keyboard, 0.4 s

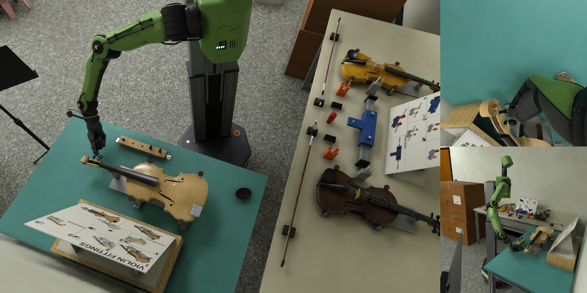R -530 1191 567, 20 7 -98, 6 100 8, 0, tips 15 38 124, 16 55 126, 7 45 62, -10 43 56. Base. Camera 1289, 3 89 45, 100 -3 0

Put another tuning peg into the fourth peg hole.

> a3 s9 e1 j2
